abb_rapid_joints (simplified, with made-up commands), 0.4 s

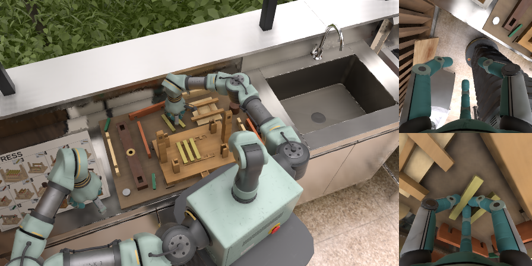R joints 84 19 -103 59 -113 88 103, 621 -156 30, 0 0 -100, -4 100 0, 14, tips 0 -19 146, 10 9 144, -10 9 144. L joints 122 72 -94 129 -113 131 -37, 324 338 307, 0 0 -100, 65 -76 0, 56, tips 0 35 147, 31 -18 147, -31 -18 147. Torso joints 404. Base. Camera -245 350 1352, 46 -34 -82, -59 -81 0
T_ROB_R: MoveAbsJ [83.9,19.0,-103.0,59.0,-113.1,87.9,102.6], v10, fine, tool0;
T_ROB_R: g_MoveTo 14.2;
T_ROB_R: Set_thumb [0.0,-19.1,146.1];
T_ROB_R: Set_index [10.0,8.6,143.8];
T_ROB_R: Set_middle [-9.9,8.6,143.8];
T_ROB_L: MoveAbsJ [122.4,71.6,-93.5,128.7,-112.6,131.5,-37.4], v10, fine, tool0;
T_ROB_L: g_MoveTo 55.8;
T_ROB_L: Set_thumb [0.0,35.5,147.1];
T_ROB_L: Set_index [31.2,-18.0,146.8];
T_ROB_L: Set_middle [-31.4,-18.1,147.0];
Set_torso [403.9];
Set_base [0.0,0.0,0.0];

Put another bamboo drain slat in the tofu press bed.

T_ROB_R: MoveAbsJ [86.9,20.2,-103.1,62.1,-112.7,90.4,102.9], v50, fine, tool0;
T_ROB_R: g_MoveTo 0.5;
T_ROB_R: Set_thumb [0.0,-11.1,143.0];
T_ROB_R: Set_index [6.0,3.5,141.8];
T_ROB_R: Set_middle [-5.9,3.5,141.8];
T_ROB_L: Set_index [31.1,-17.5,146.9];
T_ROB_L: Set_middle [-31.4,-18.0,147.0];
